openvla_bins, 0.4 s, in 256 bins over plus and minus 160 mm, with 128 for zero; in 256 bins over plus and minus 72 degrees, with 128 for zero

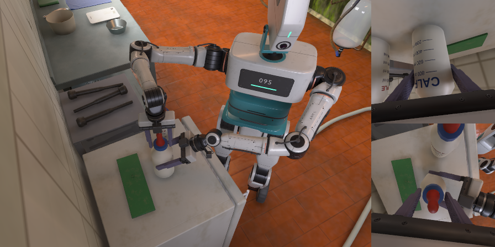R -100 79 1082, 2 64 77, 100 -8 4, 67. L -111 145 1162, -86 35 38, 3 77 -64, 91. Base. Camera 1942, -1 -64 -77

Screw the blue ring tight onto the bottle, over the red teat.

128 128 128 128 128 128 89 128 128 128 128 128 128 163 128 128 128
